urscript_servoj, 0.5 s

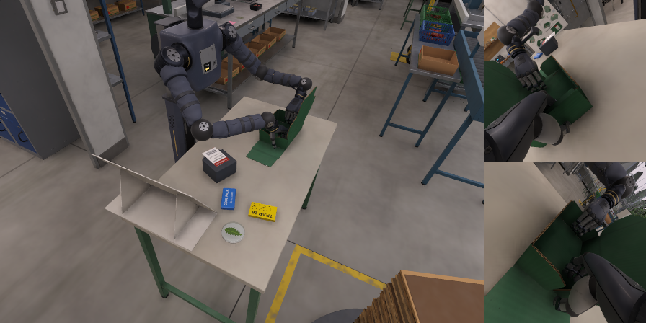R joints 51 23 -70 85 66 -52 -38, 535 16 820, 21 -1 -98, 7 100 1, 45, tips 15 17 125, 21 76 126, 4 77 125, -12 76 122, -28 79 109. L joints 29 33 -21 80 77 -94 -81, 501 241 825, 0 -3 -100, 11 99 -4, 3, tips 14 -45 121, 15 -63 124, 4 -63 123, -12 -62 121, -27 -84 111. Torso joints 721. Base. Camera 913 -1082 1721, -35 65 -68, 86 50 4
servoj([0.8818, 0.3956, -1.2148, 1.4831, 1.1510, -0.9057, -0.6699]) # right
rq_move(137) # right
set_thumb([0.015, 0.017, 0.125]) # right
set_index([0.021, 0.076, 0.126]) # right
set_middle([0.004, 0.077, 0.125]) # right
set_ring([-0.012, 0.076, 0.122]) # right
set_little([-0.028, 0.079, 0.109]) # right
servoj([0.5077, 0.5720, -0.3579, 1.3913, 1.3493, -1.6370, -1.4080]) # left
rq_move(247) # left
set_thumb([0.014, -0.045, 0.121]) # left
set_index([0.015, -0.063, 0.124]) # left
set_middle([0.004, -0.063, 0.123]) # left
set_ring([-0.012, -0.062, 0.121]) # left
set_little([-0.027, -0.084, 0.111]) # left
set_torso([0.721])
set_base([0.000, 0.000, 0.0000])

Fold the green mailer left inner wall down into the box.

servoj([0.9384, 0.4372, -1.1859, 1.6384, 1.1392, -1.0129, -0.5448]) # right
rq_move(92) # right
set_thumb([0.015, 0.009, 0.124]) # right
set_index([0.022, 0.086, 0.125]) # right
set_middle([0.004, 0.085, 0.125]) # right
set_ring([-0.012, 0.084, 0.122]) # right
set_little([-0.027, 0.085, 0.109]) # right
servoj([0.5074, 0.5723, -0.3578, 1.3939, 1.3483, -1.6360, -1.4064]) # left
rq_move(255) # left
set_thumb([0.020, -0.074, 0.104]) # left
set_index([0.019, -0.039, 0.115]) # left
set_middle([0.004, -0.056, 0.120]) # left
set_ring([-0.012, -0.058, 0.120]) # left
set_little([-0.027, -0.087, 0.110]) # left
set_base([0.000, 0.000, 0.0001])
